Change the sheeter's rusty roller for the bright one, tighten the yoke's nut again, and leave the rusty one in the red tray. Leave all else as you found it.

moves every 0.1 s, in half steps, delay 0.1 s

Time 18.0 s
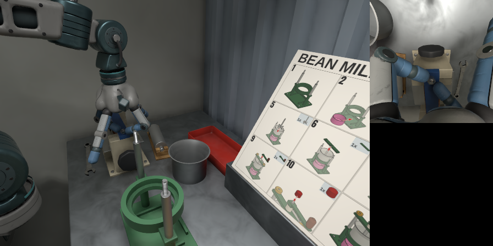C529 R459581377500600500410500544017t500482627i622500640m500518627r378500640e409499328

R500500500500612500500r499500499
R500500500500612500500
R500500500500614500500
R500500500500614500500e482500524
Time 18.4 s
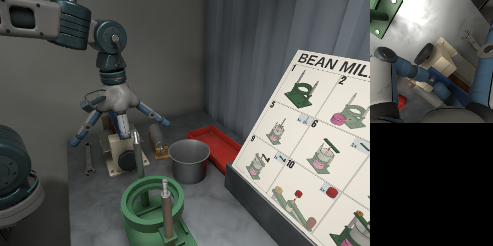C529 R459581377500600500472500596017t500482627i624500638m500518627r377500639e406499331

R500500500500612500500t500503500m500497500
R500500502500612500500t500505500m500495500
R500500500500606500500t500505500
R500500500500538500500t500501500m500495500
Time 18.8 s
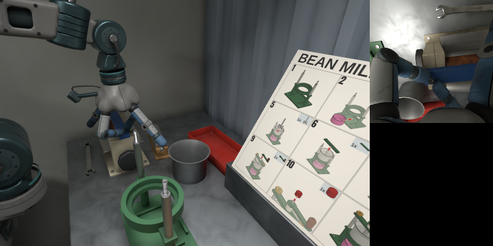C529 R459581377500600500552500585011t500485628i624500638m500515627r376500639e402499335

R500500500500450500500t500500499m500499499
R500500500500398502500t500502498i498500502m500497497r502500501
R500500500500386502500t500504496i494500505m500495494r505500505
R500500500500386500500i493500506r507500506
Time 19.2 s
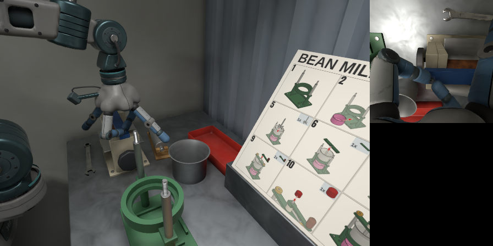C529 R459581377500600500519500598009t500486627i623500639m500514627r378500639e403499335

R500500500500386500500i493500506m500495497r507500505
R500502500500386500500t500501500i493500505m500499500r507500505
R500502500500386500500t500501501r506500505
R500502498500388500500i498500501r506500504
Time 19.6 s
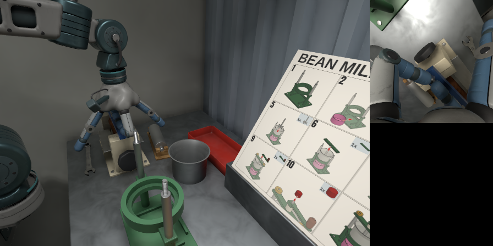C529 R459581377500600500439500580006t500487625i614500646m500512625r386500646e407499331

R500502498500388500500i498500501r503500502
R500502500500388500500t500499500i500500501m500499500r500500499
R500504500500392500500i501500500m500501500r496500497
R500504500500462500500t500497500m500503500
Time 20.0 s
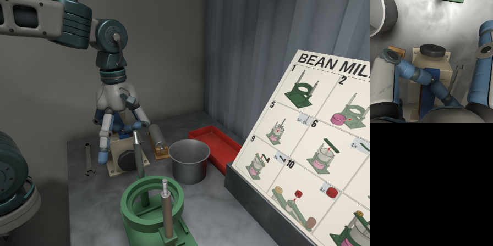C529 R459581377500600500400500509007t500487626i613500648m500513626r389500648e409499328

R500502500502550500500t500496500m500504500
R500502500502602500500
R500500500500614500500i501500499
R500500500500614500500t500499501i504500496m500501501r495500496
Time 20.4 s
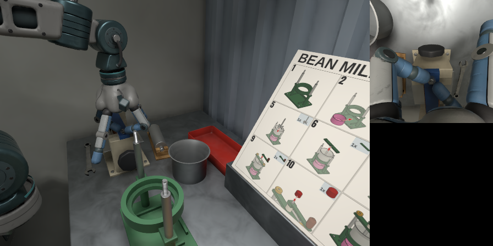C529 R459581377500600500410500543014t500483626i614500647m500516626r386500646e409499328

R500500500500614500500i505500496m500501501r493500494
R500500500500614500500t500499502i505500496m500502502r492500494
R500500500500614500500t500499501i505500495
R500500500500612500500i505500495r496500497
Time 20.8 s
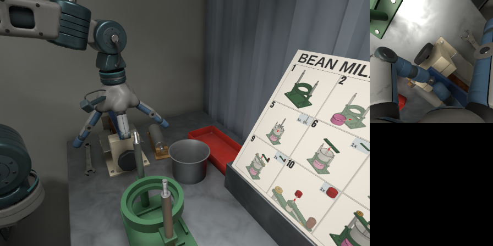C529 R459581377500600500472500596016t500483627i619500643m500518627r379500641e406499331

R500500500500612502500t500503500i505500496m500497500r498500498
R500500500500614502500t500505500m500495500
R500500500500608500500
R500500500500538500500t500499500m500495500
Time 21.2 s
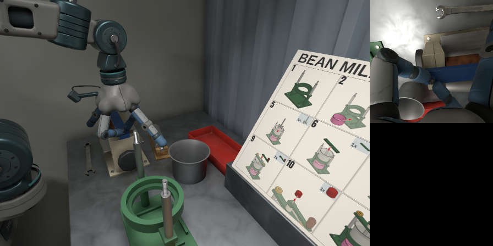C529 R459581377500600500552500585011t500485627i624500638m500515627r376500638e403499335

R500500500500448500500t500500499m500499499
R502500498500398500500t500502498i498500502m500497497r502500501
R500500498500386500500t500505497i494500505m500496495r505500505
R500500500500386500500i493500506m500495495r507500506
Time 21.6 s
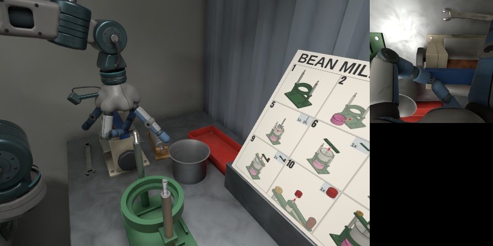C529 R459581377500600500519500598009t500486627i623500639m500514627r377500639e403499334

R500500500500386500500i493500506m500494495r507500505
R500500500500386500500i493500505m500495496r507500505
R500502500500386500500t500501500i493500505m500498500r507500505
R500502500500388500500i496500503m500499500r507500505
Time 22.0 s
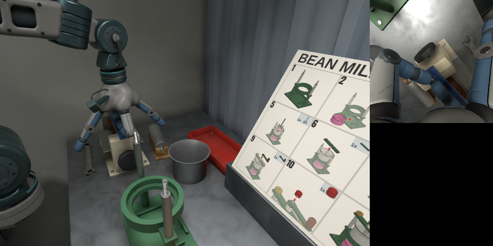C529 R459581377500600500439500579006t500488626i614500646m500513625r386500646e407499330

R500502500500388500500i497500502r504500503
R500504498500388500500i501500500r499500499
R500504498500392500500t500499500i502500499m500501500r496500497
R500502498500462500500t500497500m500503500
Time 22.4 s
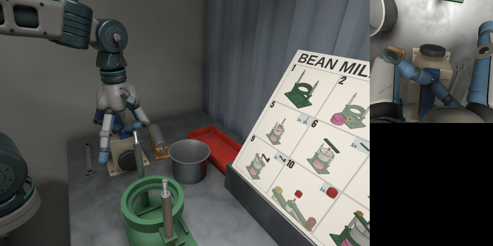C529 R459581377500600500400500509007t500488626i612500648m500513626r389500648e410499328

R500502498500550500500t500496500i501500499m500504500
R500502500500602500500i501500499
R500500502500614500500i501500499
R500500500500614500500t500499500i504500497r496500497
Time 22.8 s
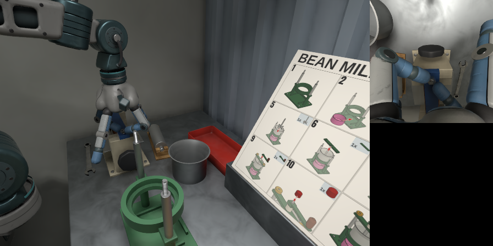C529 R459581377500600500410500543014t500484626i614500647m500516626r387500646e409499328

R500500500500614500500t500499501i505500496m500501501r493500495
R500500500500614500500t500499501i506500495r492500494
R500500500500614500500t500499501i506500495r494500495
R500500500500612500500i505500495m500501501r496500496
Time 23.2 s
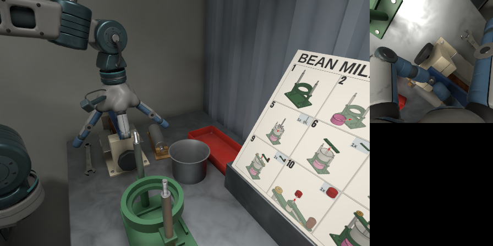C529 R459581377500600500472500596016t500483627i619500643m500517626r379500641e406499331

R500500500500612500500t500503501i504500496m500497501
R500500500500614500500t500505501m500496501r498500498
R500500500500608500500t500505500m500495500
R500500500500538500500m500495500
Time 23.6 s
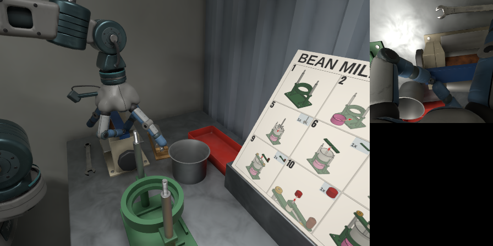C529 R459581377500600500552500585011t500486628i624500638m500515628r376500638e403499334

R500500500500448500500t500501498m500498498r501500501
R500500500500398500500t500502497i497500503m500497496r504500504
R500502500500386500500t500504496i493500506m500495494r507500506
R500502500500386500500i493500506
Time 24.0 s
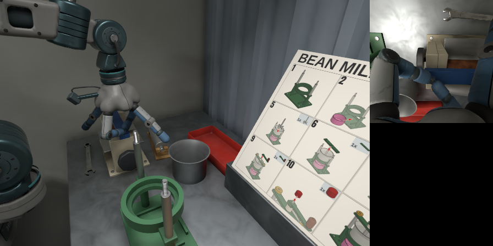C529 R459581377500600500519500598009t500486627i623500639m500514627r378500640e403499334

R500500500500386500500i493500506m500494496r507500505
R500500500500386500500i493500505r507500505
R500500500500386500500i493500505m500496497r507500505
R500502500500388500500t500501500m500499500r507500505
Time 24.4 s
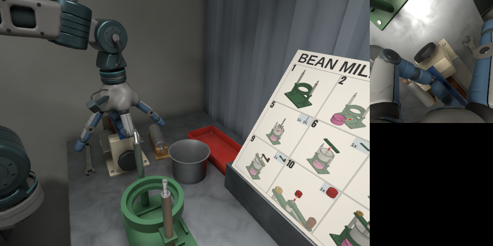C529 R459581377500600500439500580006t500488626i614500647m500512626r386500646e407499330

R500502500500388500500i497500502
R500502500500386500500i501500500r500500499
R500504500500390500500t500499500i502500498m500501500r496500497
R500504500500424500500t500497500m500503500
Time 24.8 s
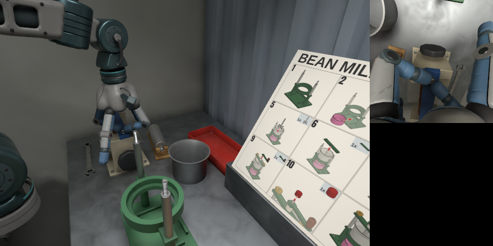C529 R459581377500600500400500509007t500488626i611500649m500513626r391500649e410499327

Rt500496500m500504500
hold
R500500498
R500498498500500498500t500499500i503500498r496500498
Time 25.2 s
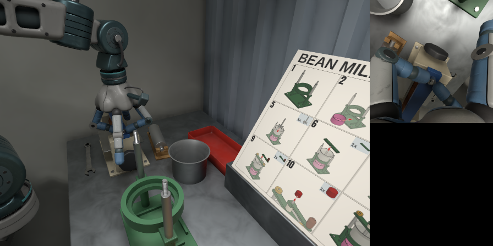C529 R459581377500600500401500485014t500484626i613500647m500517626r387500647e411499327

R500500500t500499501i505500496m500501501r493500495
R500500502500500500500t500499501i505500496r492500494
R500500500500518500500t500499501i505500495r493500494
R500500500500560500500i505500495m500501501
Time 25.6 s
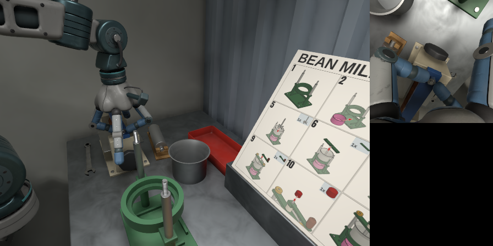C529 R459581377500600500401500486016t500483627i617500644m500517627r380500642e411499326

R500500500500596500500i505500495r497500497
R500500502500612500500i504500496
R500500500500614500500
R500500500500614500500
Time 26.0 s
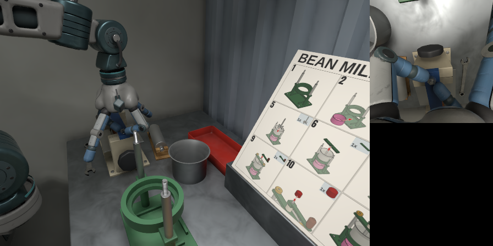C529 R459581377500600500415500553017t500482627i623500639m500518627r376500639e409499328

R500500500500614500500
R500500500500612500500
R500500500500612500500
R500500500500612500500
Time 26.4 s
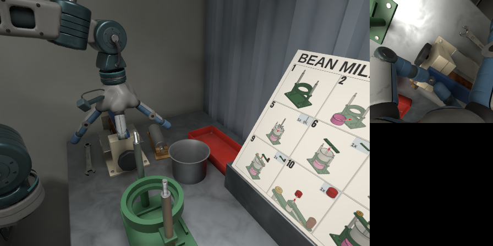C529 R459581377500600500482500598017t500482627i623500638m500518627r376500638e406499331

R500500500500612500500t500505500m500495500
R500500500500614500500
R500500500500578500500t500505500m500495500
R500500500500492500500t500501500m500499500
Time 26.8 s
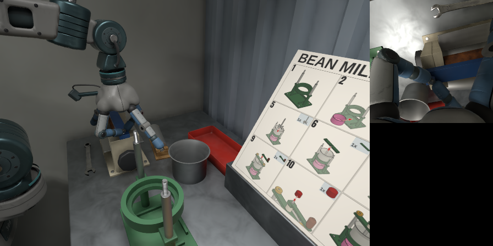C529 R459581377500600500559500581010t500486628i623500638m500515628r376500638e403499335

R500500500500420500500t500501498i499500501m500498498
R500500500500390500500t500503496i496500503m500496495r504500503
R500500500500386500500t500504496i493500505m500494494r507500506
R500500500500386502500i493500505
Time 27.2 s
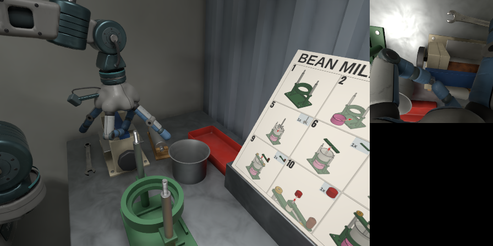C529 R459581377500600500509500600009t500487627i621500640m500514627r378500640e404499333

R500500500500386500500t500503498i493500505r507500505
R500500500500386500500i495500504m500495496r507500505
R500500500500386500500i495500504m500495497r507500505
R500500500500388500500i495500504r507500505
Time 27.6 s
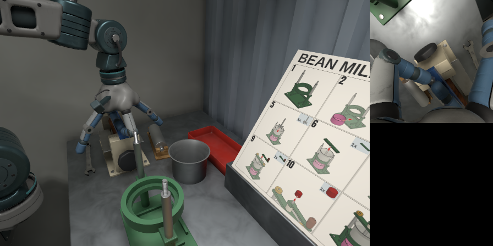C529 R459581377500600500431500573007t500487626i614500646m500513625r387500647e407499330

R500500500500388500500t500502499i498500501m500497499r503500502
R500502500500386500500t500501500i502500499m500500499r497500498
R500502500500422500500t500498500i503500497m500502500
R500502500500508500500t500496500i503500498m500504500r496500497
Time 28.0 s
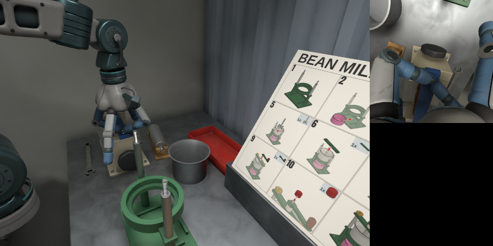C529 R459581377500600500400500501007t500487626i612500647m500513625r389500648e410499327

R500502500500580500500
R500502500500610500500
R500500500500614500500t500499500i503500498r497500498
R500500500500614500500i505500496m500501501r495500496
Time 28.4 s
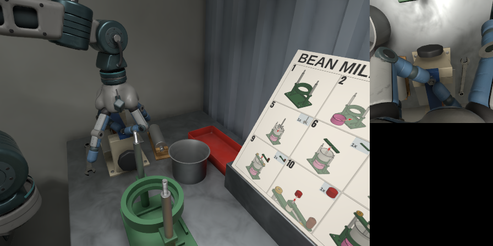C529 R459581377500600500415500552014t500483626i614500646m500516626r386500646e409499328

R500500500500614500500i505500496m500501501r494500496
R500500500500614500500t500499501i505500496r494500495
R500500500500614500500m500501501r495500496
R500500500500612500500m500501501r496500497e482502526
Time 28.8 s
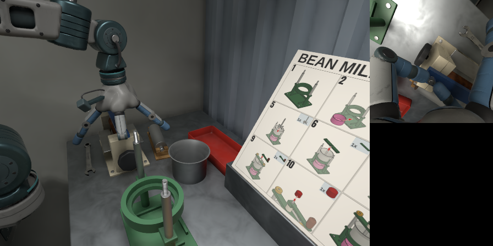C529 R459581377500600500482500598016t500482627i620500641m500517626r379500641e406499331

R500500500500612500500t500505500i504500497m500496501r497500497
R500500500500612500500t500505500r498500498
R500500500500578500500t500505500m500495500
R500500500500494500500t500500499m500500499
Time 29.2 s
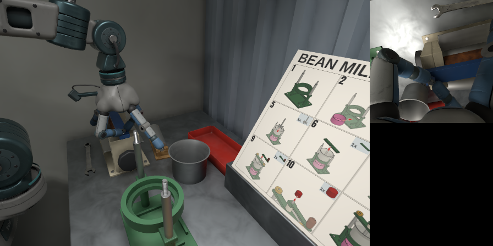C529 R459581377500600500559499581010t500486628i624500638m500515628r376500638e402499335

R500500500500420500500t500501498i498500502m500498497r502500502
R502500500500388500500t500503497i493500506m500495495r507500506
R500500500500384500500t500504497m500494495
R500500500498386500500i493500505r507500506
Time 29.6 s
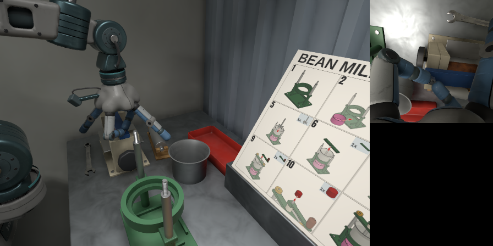C529 R459581377500600500508500600009t500486627i621500641m500514626r380500641e404499334

R500500500498388500500i493500505m500495496r507500505
R500500500500388500500i493500505r507500505
R500500500500386500500i493500505r507500505
R500500500500386500500i493500505r507500505
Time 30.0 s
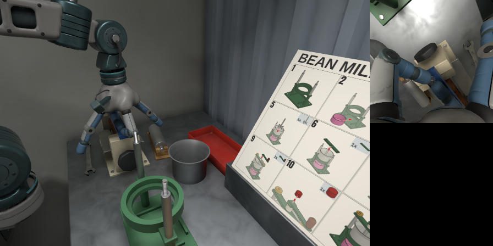C529 R459581377500600500432500573008t500487626i612500647m500514626r388500648e407499330

R500500500500388500500t500502499i497500502m500497498r503500502
R500500500500388500500t500501500i503500498m500499500r498500498
R500500500500422500500t500498500m500502500r495500497
R500500500500506500500t500496500i504500497m500503500
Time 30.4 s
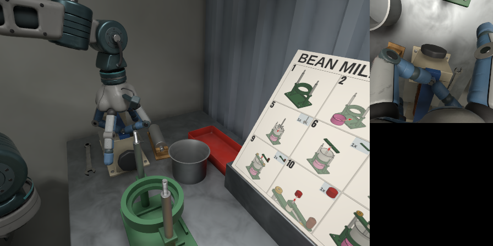C529 R459581377500600500400500501009t500486627i610500649m500514627r391500650e410499327

R500500500500580500500m500503499
R500500500500610500500
R500500500500614500500i503500498m500501500r497500498
R500500500500614500500i507500495r496500496
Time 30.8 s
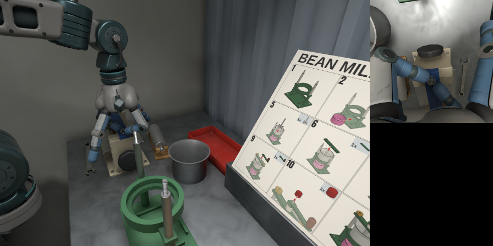C529 R459581377500600500415500552016t500483627i613500647m500517626r387500647e409499328

R500500500500614500500t500499500i508500494m500501501r495500496
R500500500500614500500i508500494r495500496
R500500500500614500500r495500495
R500500500500612500500i503500497r495500495
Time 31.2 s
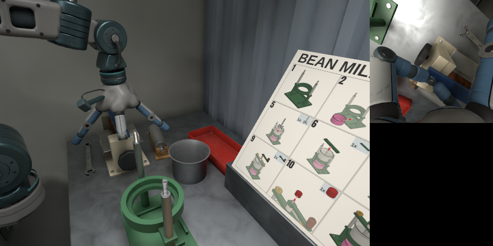C529 R459581377500600500482500598017t500482627i622500640m500518627r382500643e406499331

R500500500500612500500t500505501i502500498m500496501r495500495
R500500500500612500500
R500500500500578500500t500505500m500495500
R500500500500494500500t500499500m500495500
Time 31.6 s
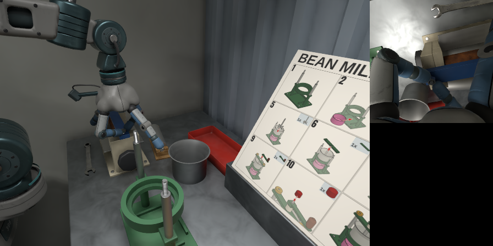C529 R459581377500600500559500581011t500486628i624500638m500515628r377500638e402499335

R500500500500420500500t500501498m500498498r500500501
R500500500500390500500t500503497i497500503m500497496r502500502
R500500500500386500500t500505496i493500506m500495494r507500506
R500500500500386500500i493500506
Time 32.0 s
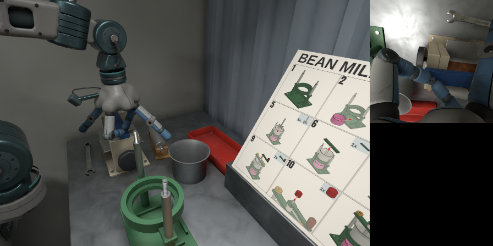C529 R459581377500600500509500600009t500486627i623500639m500514627r377500639e404499333

R500500500500386500500t500504497i493500506r507500505
R500500500500386500500i493500505r507500505
R500500500500386500500i493500505r507500505
R500500500500386500500i493500505r507500505
